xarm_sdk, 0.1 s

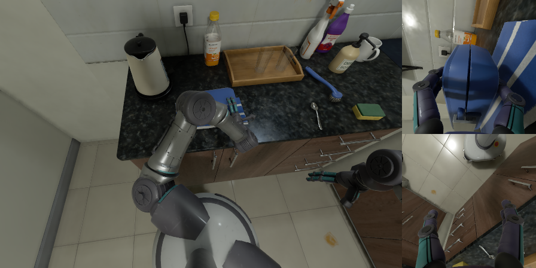R 303 -174 146, 0 0 -100, 0 100 0, 83, tips 0 -50 96, 8 49 97, -8 49 97. L 423 201 82, 63 76 -12, -1 -15 -99, 59, tips 0 36 96, 8 -34 97, -8 -34 97. Camera 33 41 582, 39 30 -87, 61 -79 0
right.set_servo_cartesian([302.9, -174.0, 145.9, -180.0, 0.0, -180.0])
right.set_gripper_position(850)
right.move_thumb(0.0, -49.9, 96.1)
right.move_index(7.6, 49.0, 96.9)
right.move_middle(-7.6, 49.0, 96.9)
left.set_servo_cartesian([423.1, 201.0, 81.8, -96.9, -4.9, -39.2])
left.set_gripper_position(603)
left.move_thumb(0.0, 36.3, 95.8)
left.move_index(7.6, -34.2, 96.9)
left.move_middle(-7.6, -34.0, 96.9)

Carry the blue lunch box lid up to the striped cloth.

right.set_servo_cartesian([302.8, -174.2, 146.1, -180.0, 0.0, -180.0])
left.set_servo_cartesian([420.6, 209.3, 68.5, -96.9, -4.9, -37.2])
left.set_gripper_position(451)
left.move_thumb(0.0, 10.5, 92.3)
left.move_index(7.6, -14.1, 94.7)
left.move_middle(-7.6, -14.0, 94.7)
